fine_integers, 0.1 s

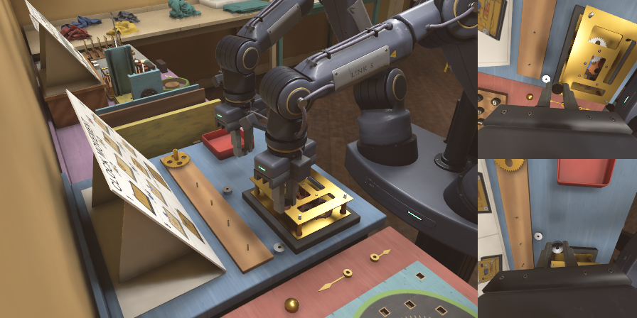R 495 -201 101, 0 0 -100, -99 -16 0, 21. L 522 8 100, -1 0 -100, -98 -20 1, 21. Base. Camera 835 442 553, -38 -74 -55, -87 48 -5
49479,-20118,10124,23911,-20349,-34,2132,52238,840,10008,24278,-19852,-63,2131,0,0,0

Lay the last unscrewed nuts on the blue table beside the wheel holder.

53102,-22502,10120,17830,-25845,-62,30,53961,-858,10020,18207,-25547,86,31,-3,-4,-5
